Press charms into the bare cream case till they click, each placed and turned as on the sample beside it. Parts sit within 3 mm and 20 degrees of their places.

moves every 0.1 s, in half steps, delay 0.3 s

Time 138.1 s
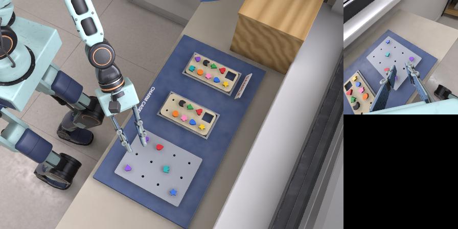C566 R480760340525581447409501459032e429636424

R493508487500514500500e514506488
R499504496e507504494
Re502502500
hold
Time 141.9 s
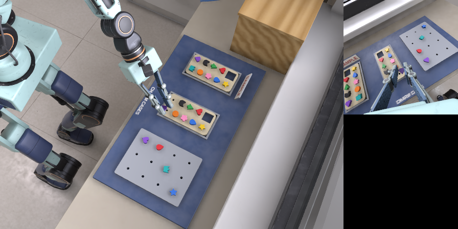C566 R503760372543581460432500427020e425636430

R505512505500486498500e512518522
R502506500500494500500e507510513
Re503504503
hold
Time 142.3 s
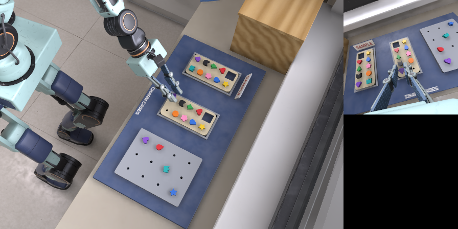C566 R509764382551581471450500413020e427641437

hold
R500506498
R500512498
R500512500
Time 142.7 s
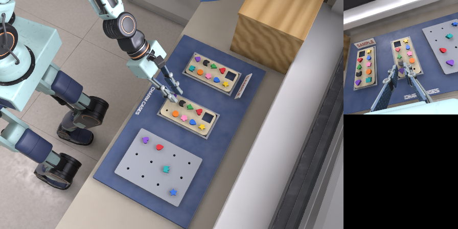C566 R509765382552581472452500412020e428642438

R498510500
R500508500
R500508500
R500508500
